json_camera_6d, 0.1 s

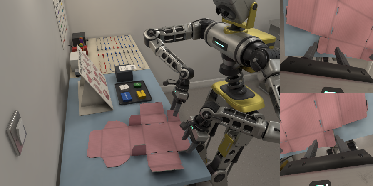R 177 94 1230, -25 91 33, -7 -36 93, 59. L 204 221 1021, -29 74 61, -14 -66 73, 59. Base. Camera 789, -3 -85 -52
{"right": {"position": [0.177, 0.094, 1.230], "rotation": [-0.965, -0.212, -0.152, -0.069, -0.357, 0.932], "gripper": 0.059}, "left": {"position": [0.204, 0.221, 1.021], "rotation": [-0.947, -0.124, -0.297, -0.143, -0.665, 0.733], "gripper": 0.059}, "base": [0.000, 0.000, 0.000]}

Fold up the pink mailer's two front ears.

{"right": {"position": [0.178, 0.091, 1.209], "rotation": [-0.968, -0.216, -0.130, -0.079, -0.230, 0.970], "gripper": 0.059}, "left": {"position": [0.202, 0.201, 1.029], "rotation": [-0.948, -0.104, -0.302, -0.122, -0.756, 0.643], "gripper": 0.059}, "base": [0.000, 0.000, 0.000]}
